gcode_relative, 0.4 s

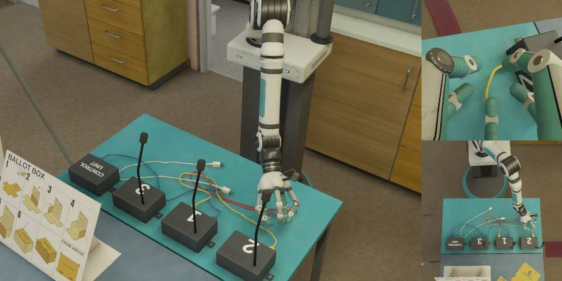R 656 382 852, 61 51 -61, 42 -86 -29, 48, tips 0 -32 146, 31 -10 146, 19 26 146, -19 26 146, -30 -10 147. Base. Camera 1689 801 2053, -65 -42 -63, -54 84 -1

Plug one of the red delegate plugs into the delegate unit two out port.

G91 G1 X-25.9 Y-14.9 Z5.8 A-1.8 B0.7 C19.9 S48.0
